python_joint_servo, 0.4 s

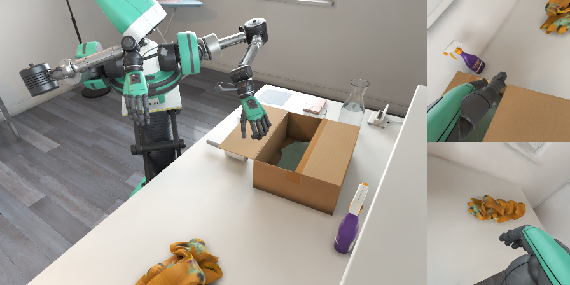R joints 114 25 -76 116 -107 103 -94, 430 16 325, 0 0 -100, 100 0 0, 96, tips 15 -12 123, 21 106 124, 4 106 125, -13 107 122, -28 104 102. L joints 35 105 -28 128 71 -57 55, 449 378 186, -3 0 -100, -97 -24 3, 0, tips 65 -95 80, 23 -81 105, 5 -84 111, -13 -78 105, -32 -69 91. Torso joints 210. Camera 1343 129 852, -79 10 -60, 16 99 -5
right.servo_j([1.984, 0.435, -1.319, 2.020, -1.869, 1.790, -1.635])
right.gripper.move(0.096)
right.move_thumb(0.015, -0.012, 0.123)
right.move_index(0.021, 0.106, 0.124)
right.move_middle(0.004, 0.106, 0.125)
right.move_ring(-0.013, 0.107, 0.122)
right.move_little(-0.028, 0.104, 0.102)
left.servo_j([0.606, 1.828, -0.480, 2.228, 1.237, -1.002, 0.954])
left.gripper.move(0.000)
left.move_thumb(0.065, -0.095, 0.080)
left.move_index(0.023, -0.081, 0.105)
left.move_middle(0.005, -0.084, 0.111)
left.move_ring(-0.013, -0.078, 0.105)
left.move_little(-0.032, -0.069, 0.091)
torso.move(0.210)

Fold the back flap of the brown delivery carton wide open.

right.servo_j([1.984, 0.434, -1.319, 2.018, -1.869, 1.790, -1.635])
left.servo_j([0.521, 1.681, -0.536, 2.059, 0.862, -0.989, 1.211])
left.move_thumb(0.065, -0.096, 0.080)
left.move_index(0.023, -0.080, 0.105)
left.move_middle(0.004, -0.085, 0.112)
left.move_ring(-0.014, -0.078, 0.105)
